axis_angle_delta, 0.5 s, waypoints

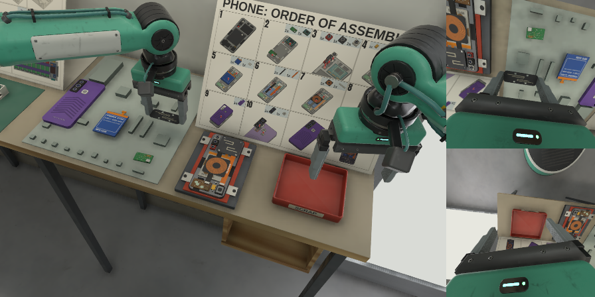R 420 -398 165, 0 0 -100, 0 100 0, 110. L 642 -61 60, -1 0 -100, 30 95 0, 72. Camera 97 -178 594, 64 -2 -77, 2 -100 5

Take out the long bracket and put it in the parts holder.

right position: 0.0 0.0 0.0; rotation: -0.65 -0.76 0.05 0.1
left position: 8.1 5.3 -1.8; rotation: 0.14 -0.98 0.14 0.3; gripper: 6.2
